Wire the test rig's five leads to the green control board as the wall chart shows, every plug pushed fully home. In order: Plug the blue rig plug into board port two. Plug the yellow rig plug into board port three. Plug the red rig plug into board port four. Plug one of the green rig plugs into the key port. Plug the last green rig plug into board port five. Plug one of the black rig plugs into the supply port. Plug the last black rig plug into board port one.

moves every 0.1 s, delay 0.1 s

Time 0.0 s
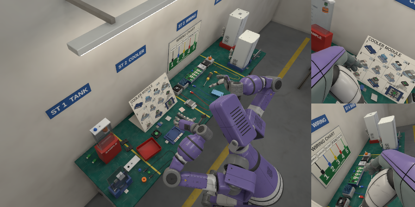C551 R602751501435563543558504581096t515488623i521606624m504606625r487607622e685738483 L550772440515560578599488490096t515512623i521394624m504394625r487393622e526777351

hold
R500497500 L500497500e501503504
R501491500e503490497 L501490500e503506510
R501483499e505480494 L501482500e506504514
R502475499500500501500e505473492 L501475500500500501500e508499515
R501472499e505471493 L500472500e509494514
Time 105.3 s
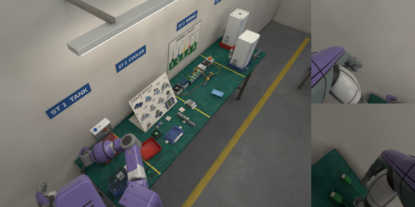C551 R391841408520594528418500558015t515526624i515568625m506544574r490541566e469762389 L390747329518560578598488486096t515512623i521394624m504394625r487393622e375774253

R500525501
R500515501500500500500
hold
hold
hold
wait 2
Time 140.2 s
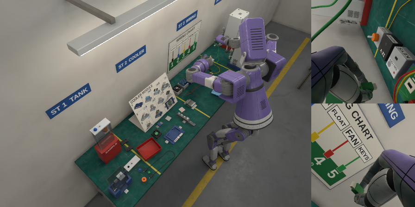C551 R638784646495584554428459556005t516532624i516559625m507545564r490543556e734752614 L607828644448570549438509422004t517467624i517442626m506455562r490457555e573777543

R516554496491496489500t500508498i501492498e507510496 L498515499
R517555495491496488500 L500515499
R518554494491496488500 L501515499
R518553492491496489500t501508498m500499500 L502513499
R518552492491496490500t501509498i501491497 L503512498
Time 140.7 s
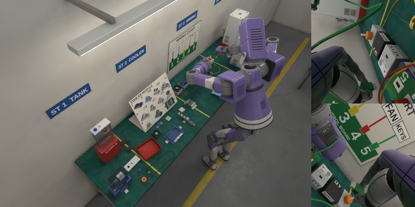C551 R647813642509591540418484555004t515533625i516559626m507545564r490543557e737758612 L606835643448570549439509422004t517468624i517442626m506455562r490457555e574782542

R517551492492496491500t501508498i501492497 L503512498
R515547493493497492500e498508499 L503511498
R510538495496498494500 L503510498t500484495i501518493
R505528497498499497500t501509497i501491497 L502509497
R502517498t501509498i501492498
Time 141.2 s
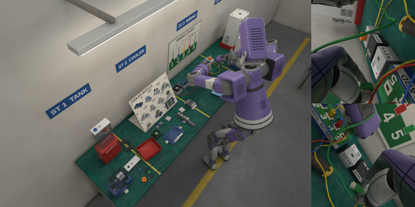C551 R654835639519593532414500551004t516533625i516559625m507545564r490543557e736763612 L608841642448570549439509421004t515468624i516442625m506455562r490457555e577785541

hold
Rt501508498
hold
L500502500
L500506500498502501500
L500511501496504501500
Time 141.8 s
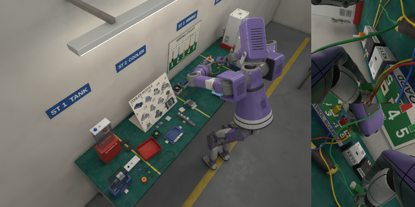C551 R654836639519593532414500552004t516533625i516559626m507545563r490543557e736763611 L608842642448570549438508422004t515468624i516442625m506455562r490457555e577786541

L499511501496503501500
L500509500498502501500
L500505500
hold
hold
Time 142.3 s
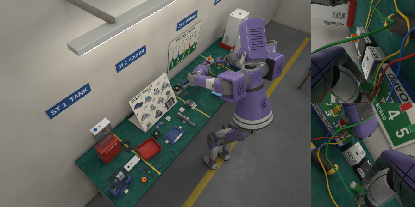C551 R654836639519593532414500552004t516533625i516559626m507545563r490543557e736763611 L608846642449571548435505424004t515468624i516442625m506455562r490457555e578785542

hold
L500500499
L500500499501499499500
L500501499
L500503499
L500503500500498500500
L500503500499497499500
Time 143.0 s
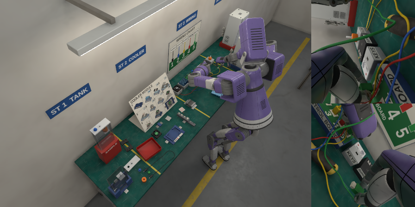C551 R654836639519593532414500552004t516533625i516559626m507545563r490543557e736763611 L608846642449571548436506423004t514468624i516442625m506455562r490457555e578787542

L500502501495497494500
L498501501491498489500
L497500501489498486500
L497501501488498485500
L498501501488498485500e498478511
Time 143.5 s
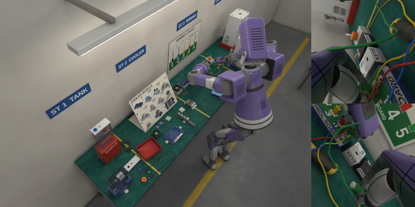C551 R654836639519593532414500552004t516533625i516559626m507545563r490543557e736763611 L608847642459583537440506420004t513467624i516442625m506455562r490457555e577781545

L498501501489498486500
L499501500493499491500
hold
hold
hold
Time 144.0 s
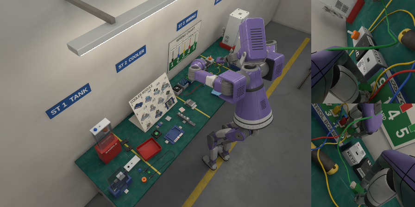C551 R654836639519593532414500552004t516533625i516559626m507545563r490543557e736764611 L607847642472592526443505418004t512467624i516442626m506455562r490457555e577775548

L502504498503496502500
L502505497506492504500
L502505497505491503500
L501505498502492501500
L501506499501493500500
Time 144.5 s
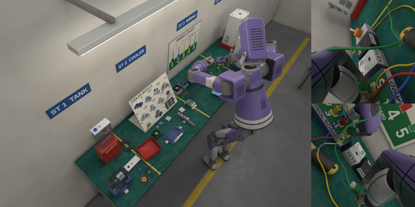C551 R654836639519593532414500552004t516533625i516559626m507545563r490543557e736763611 L608847642466590529451509414004t511467624i516442626m506455562r490457555e578781546

L500506499500494500500
L500506498499494500500
L500506499499495499500
L500507498500499499500
L499506498500505500500
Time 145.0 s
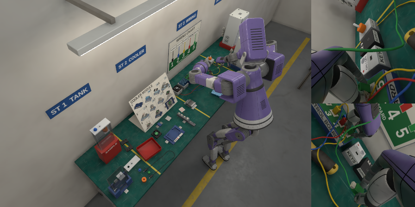C551 R654836639519593532414500552004t516533625i516559626m507545563r490543557e736763611 L608847642464590526459510409003t510467623i516442625m506455562r490457555e579783546

L499506497499507500500
L498506498499506500500
hold
hold
hold
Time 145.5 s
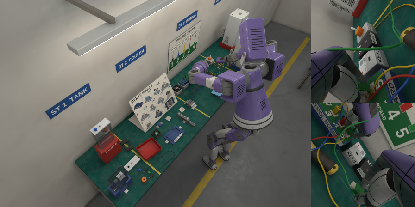C551 R654836639519593532414500552004t516533625i516559626m507545563r490543557e736763611 L608847642466590529451510413003t510467623i516442626m506455562r490457555e578782545

L499507498502500499500t508476491i505526488m500500501r500500501
L499508497505499498500t508470487i506531484
L499509496504499498500t509470487
L498509497502498499500i506532484
L498510497i506532483
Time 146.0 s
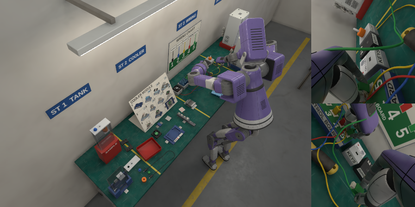C551 R654836639519593532414500552004t516533625i516559626m507545563r490543557e736763611 L608848641468588534452516414001t508464622i516442626m506455563r490457556e577785542

Rt500508497 L498511497500497499500
L498512497
L498512498499498500500
L497512498
hold
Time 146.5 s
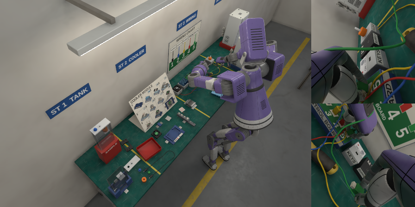C551 R654836639519593532414500552004t515533624i516559626m507545563r490543557e736763611 L608849641467588535455518412000t506463621i516441626m506455563r490457556e578787542

L497512498498501500500
hold
hold
hold
L496508498499501495500
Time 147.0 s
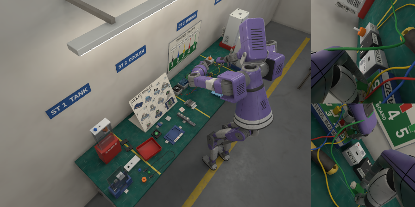C551 R654836639519593532414500552004t515533624i516559626m507545563r490543557e736763611 L608849641468588535454517413000t505463621i516441626m506455563r490457556e578787542

L495507498500501490500e493498495
L495508498501500491500
L496509498500499496500
L498511498500497499500
L498512498500496499500
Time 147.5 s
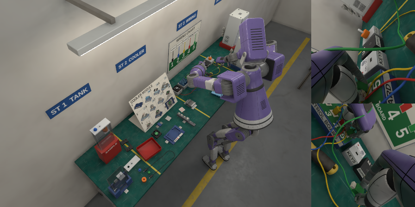C551 R654836639519593532414500552004t515533624i516559626m507545563r490543557e736763611 L608849641477590536456524413000t506463621i516441626m506455563r490457556e576787540

L498513498
L497513498499500500500
L497513498499500500500
L497514498499498500500
L497513498498499500500
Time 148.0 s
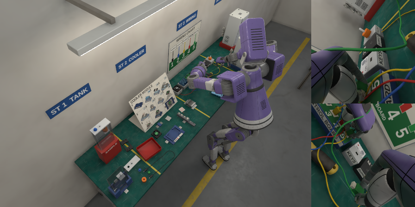C551 R654836639519593532414500552004t515533624i516559626m507545563r490543557e736763611 L608849641476590537458525413000t505462621i516441626m506455563r490457556e576789539

L497513499497502500500
hold
L497513498498501500500
hold
hold
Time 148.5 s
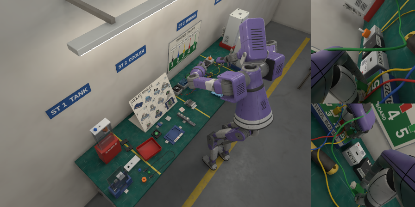C551 R654836639519593532414500552004t515533624i516559626m507545563r490543557e736763611 L608849641477590537457525413000t505462621i516441626m506455563r490457556e576788539

L497511499t513477491i506530485
L497509499498501500500t511490498i503516493m500501505r500502504
L498505501496504501500t510505502i500499498m500503507r500501505
L499500503495506502500t509510503i499493499m500501506r500503507
L500499503496505502500t510512504i498494500r500501508
L500500501t511511503i499494500m500500502r500501507
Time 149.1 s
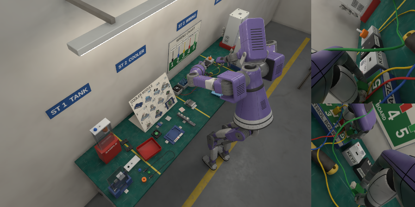C551 R654836639519593532414500552004t515533624i516559626m507545563r490543557e736763611 L608849642477591534452520415005t509466622i516437625m506457570r490460563e576783543

L500501499t510510502i499498500m500500502r500500505
Lt510509502m500500502r500500503
Lt509509502m500500502
Lt508509502m500500502r500499500
Lt508509502m500500502
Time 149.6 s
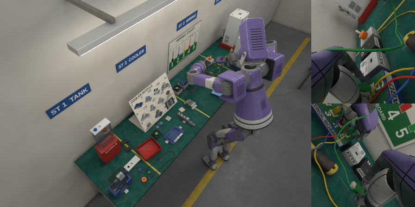C551 R654836639519593532414500552004t515533624i516559626m507545563r490543557e736763611 L608848642477591534451519415012t514472624i515433625m507457573r490460568e575782543

Lt508509501i500501500r500499499
Lt508509501r500500499
Lt508509501
Lt508508502r500500499
Lt508508502
L500501499499499500500r500500499
L501496499498499502500
L501493500497498504500
L501493501496497506500
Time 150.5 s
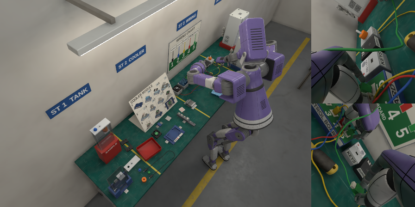C551 R654836639519593532414500552004t515533624i516559626m507545563r490543557e736763611 L608847642475591533451517415015t518475625i515433625m507457574r490460566e575781544

L501493502496497507500t500502500
L501493502496497508500t498500500
L501493502495497508500t494495499
L501494502495497507500t493494499
L501496501497498506500t493494499
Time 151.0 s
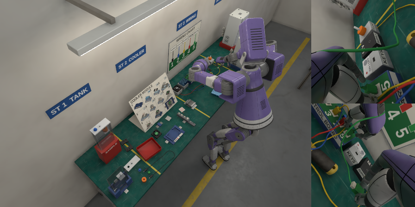C551 R654836639519593532414500552004t515533624i516559626m507545563r490543557e736763611 L608843642461589523455503411017t519477625i515433625m507457574r490460566e580776549

L500497501499499503500t495496499
L500499500t497497499
Lr499500500
hold
Lt499501500
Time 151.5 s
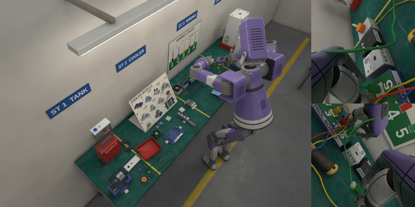C551 R654836639519593532414500552004t515533624i516559626m507545563r490543557e736763611 L608843643458588521456500410010t514470624i515433625m507457574r490460566e581776550

hold
Lt501502501
Rt501508498 Lt502501501i500499501r501500500
Lt502496500i501504500
Lt501495500
Lt500495500i500506500
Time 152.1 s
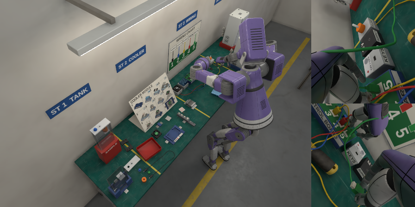C551 R654836639519593532414500552004t515533624i516559626m507545563r490543557e736763611 L608843643458588521456500410007t515469624i516436625m507457574r490460566e581776550

Lt500496500i500504500
Lt500496500i500505500
Lt500496500i501506500
Lt500496500
Lt500496500i501505500
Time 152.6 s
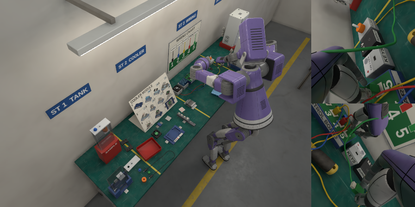C551 R654836639519593532414500552004t515533624i516559626m507545563r490543557e736763611 L608843643458588521456500410000t515463624i516443626m507457574r490460566e581776550

Lt500496500i500506500
Lt500495500
Lt500495500i500506499
Lt500493499i501506498
hold
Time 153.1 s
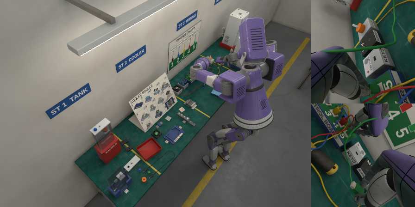C551 R654836639519593532414500552004t515533624i516559626m507545563r490543557e736763611 L608842643458588521456500410000t514460625i516448626m506457574r490460566e581776550

Lt501495498
Lt502489497i502508497m500500498r500500498
Lt502487497i502509497m500500497r500500497
Li501508497m500500497r500500497
Lm500500497r500500497
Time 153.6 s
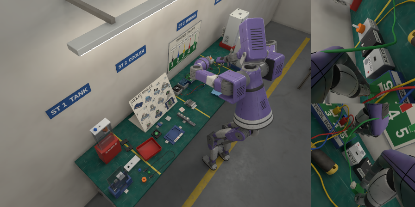C551 R654836639519593532414500552004t515533624i516559626m507545563r490543557e736763611 L608842643458588521456500410000t513460626i518452625m506457571r490460564e581775550

Lt503483495i501511495m500500497r500500497
Lt503481494i502513495m500500497r500500497
Lt504479493i503515494m500500497r500500497
L498501501t504476492i503516493m500500497r500499497
L497503502t505475491i504518491m500500497
L497504502m500500497r500499498
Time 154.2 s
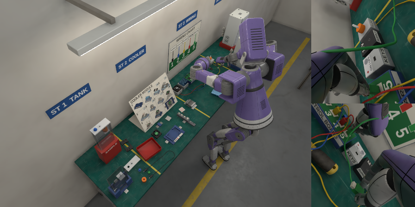C551 R654836639519593532414500552004t515533624i516559626m507545563r490543557e736763611 L608842643458588521456500410000t512460626i517452625m507457566r490459558e581776550

Lm500499498r500499498
Lm500499498
Lr500499499
Lm500499499r500499499
L497504499
L497504498
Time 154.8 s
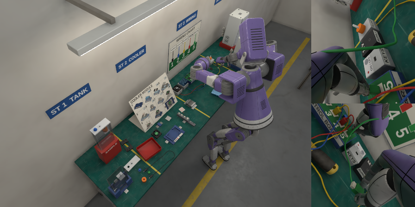C551 R654836639519593532414500552004t515533624i516559626m507545563r490543557e736763611 L608842643458588521456501410000t512459626i517452625m506455563r490457556e581776550

L498504497
L498505496i504519491
L498507496
L498508496
L497509497
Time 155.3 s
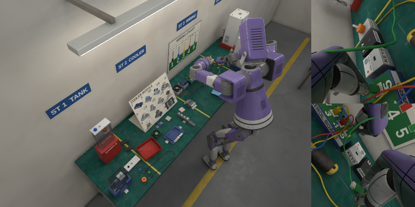C551 R654836639519593532414500552004t515533624i516559626m507545563r490543557e736763611 L608843642458588522455501410000t512458626i517451625m506455563r490457556e580776549

L497510498
L497511499
L498512498
hold
hold
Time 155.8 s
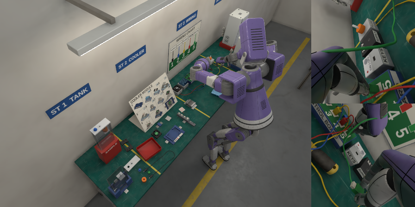C551 R654836639519593532414500552004t515533624i516559626m507545563r490543557e736763611 L608843642458588523455502411000t512459626i517451625m506455563r490457556e580777549

hold
L497507498e500498501
L497503498
L497503498
L497504497
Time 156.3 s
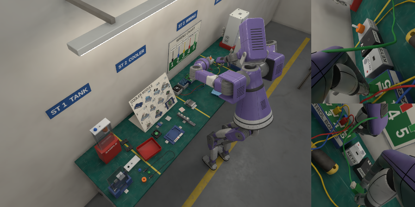C551 R654836639519593532414500552004t515533624i516559626m507545563r490543557e736764611 L608843642458588522456501410000t512458626i517451625m506455563r490457556e580775550

L498506497
L498508497
L498509498
L497510499
L497511498
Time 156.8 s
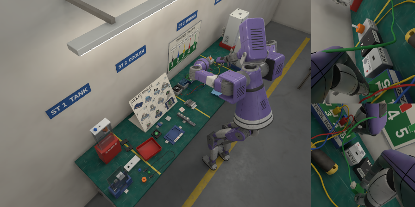C551 R654836639519593532414500552004t515533624i516559626m507545563r490543557e736763611 L608843641458588522455501410000t512459626i517451625m506455563r490457556e580776549

hold
hold
hold
hold
L497507498t505479493i503516493m500500501r500500501
L497504498t504492497i501504498m500500502r500501504
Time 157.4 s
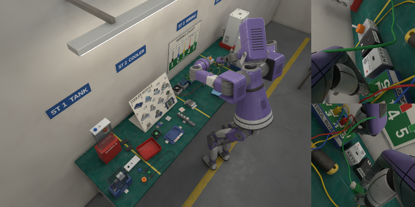C551 R654836639519593532414500552004t515533624i516559626m507545563r490543557e736763611 L608843641458588522455501410000t512459626i517451625m506455563r490457556e579776549

L497501499t504506499i499489501m500500506r500501505
L497499499t503512499i498486500m500501507r500503507
L497498499t503513499i498485500m500500506r500502508
Lt501508500i498487500m500500504r500501508
Lr500500506
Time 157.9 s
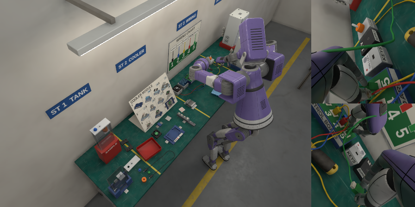C551 R654836639519593532414500551004t515533624i516559626m507545563r490543557e736763611 L607842641458588521456500410008t515469624i515437625m507455571r490460565e578775549

Li500500501m500500502
L501501500i500503501
Lm500501501r500499500
Lm500501501r500499499
hold
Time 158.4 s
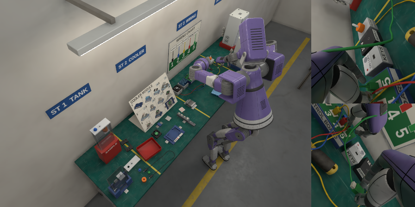C551 R654836639519593532414500552004t515533624i516559626m507545563r490543557e736763611 L607842641458588521456500410010t516471625i515436626m507456573r490460569e579775549

L501499499r499500498
L506494495
L510489489r500500498
L512486484
R500500500 L510485481
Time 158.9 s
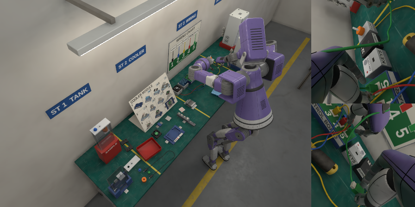C551 R654836639519593532414500551004t515533624i516559626m507545563r490543557e736763611 L610839637458588521456500410009t516471625i515436626m507456574r490459566e576774548

L507484477e486491492
L504485472e483490489
L503485469
L502486469
L500485468
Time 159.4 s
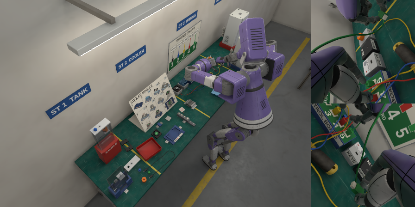C551 R654836639519593532414500551004t515533624i516559626m507545563r490543557e736763611 L613831623458588521456501410009t516471625i515436626m507456574r490459566e568770541

L498485466
L496484464
L496485464e482490481
L496487468
L497489475
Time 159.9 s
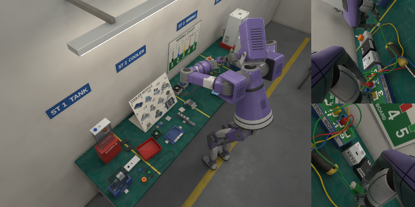C551 R654836639519593532414500551004t515533624i516559626m507545563r490543557e736763611 L611822605458588522456501410009t516471625i515436626m507456574r490459566e559767531

L498494486
L500498495
hold
hold
hold
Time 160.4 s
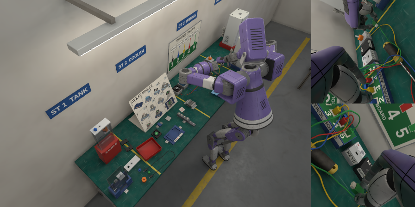C551 R654836639519593532414500552004t515533624i516559626m507545563r490543557e736763611 L611821601458588521456500410009t516471625i515436626m507456574r490459566e557766529

R502505489500503500500
R504511476500506500500
R506517463500509499500
R507520458501511499500t502510498i501490497e488519501
R507523461501511500500t503511497i502488496r500500499e486520500
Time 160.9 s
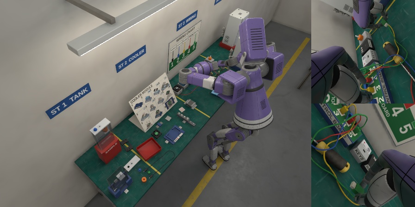C551 R656842626523593530421500561004t516533624i516559626m507545563r490543557e734769611 L611821601458588521456500410009t516471625i515436626m507456574r490459566e557766530

R505524470500509500500t502513496i502487495
R503524482t502515495i503485494m500501499
R502523492500502499500t501513496i502487495
R501514498t500508498i501492497
hold
